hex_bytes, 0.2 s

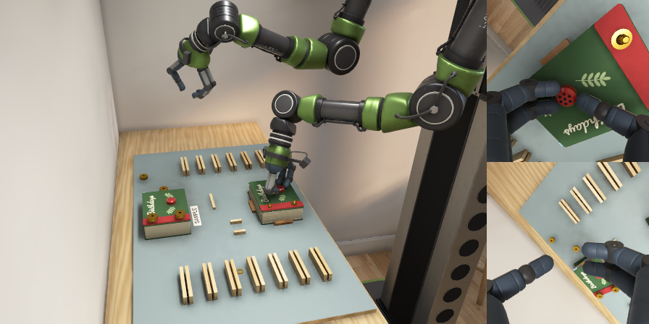R -145 383 1101, -17 98 13, 90 21 -39, 30, tips 0 -24 129, 12 23 131, -12 23 131. L 108 608 959, 10 99 14, -51 17 -84, 17, tips 0 17 129, 12 -16 131, -12 -17 130. Base. Camera 1484, 1 48 88, 100 -1 0

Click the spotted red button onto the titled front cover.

800800800800800800C3A8008008008008008008008008007FA7E57AA6EE7F87FFDC38007E57FF800828800800828801800800800
